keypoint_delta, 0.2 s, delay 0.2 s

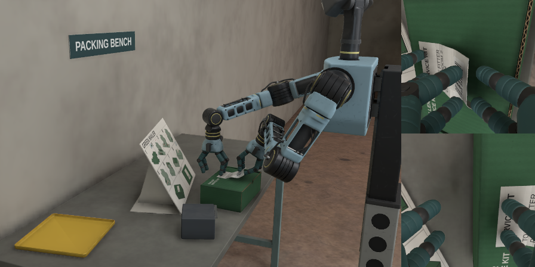R 59 616 1737, 2 100 -1, 91 -3 -41, 59, tips 19 -34 131, 19 41 131, -19 43 131, -19 -33 131. L 185 593 1681, -43 88 19, 81 47 -36, 12, tips 19 15 131, 19 -13 131, -19 -13 131, -19 11 130. Base. Camera 1493, 0 26 97, 100 -2 0

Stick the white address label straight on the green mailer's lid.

R501506500511498497479502511t500501500i500483499m500479499r500500500 L496497495518505504511504511t500501500i500497501m500498501r500509501 B500500500
